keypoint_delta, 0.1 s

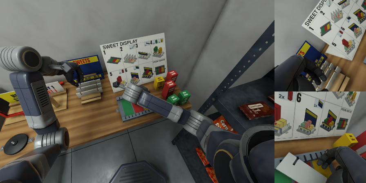R 7 569 395, -7 100 4, 46 0 89, 54, tips 15 12 124, 24 81 125, 6 81 125, -10 40 66, -21 39 59. L -276 394 367, 0 100 0, -18 0 -98, 14, tips 15 -32 124, 24 -61 126, 6 -61 126, -10 -40 67, -21 -39 60. Base. Camera 615, 0 78 62, 100 0 0

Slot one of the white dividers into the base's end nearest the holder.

R500505500501499504497499496t500500500i500500500m500500500r500500500l500500500 L500500500501500505499500496t500500500i500501499r500500500l500500500 B500500500
